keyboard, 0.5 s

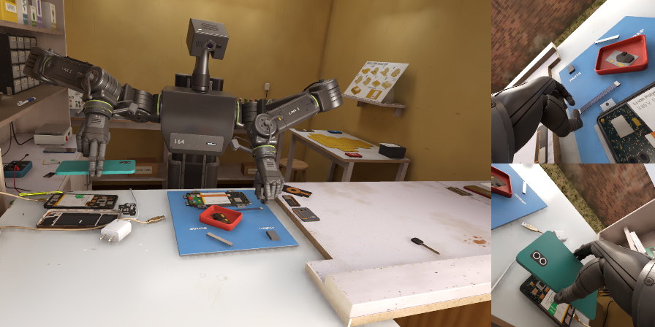R -318 272 699, -8 100 -3, 30 -1 -95, 72, tips 13 -2 105, 19 82 105, 5 82 106, -9 36 47, -19 35 43. L 83 348 756, -4 100 -1, -38 -1 92, 2, tips 15 -28 91, 15 -50 91, 5 -36 62, -8 -33 55, -18 -33 50. Base. Camera 375, 4 31 95, 99 -12 0

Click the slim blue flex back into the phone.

R> x15 L> f5
